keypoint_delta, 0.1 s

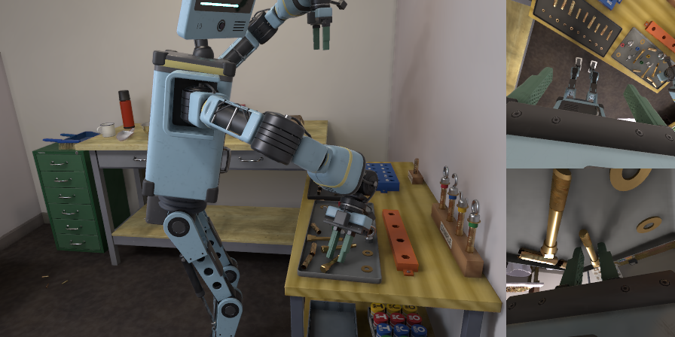R 186 537 858, -39 82 -42, 73 0 -68, 23. L 239 21 1393, 1 100 0, 10 0 -99, 110. Base. Camera 558, -2 31 95, 100 6 0

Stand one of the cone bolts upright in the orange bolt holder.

R500500500517500484483500515 L500500500 B500500500
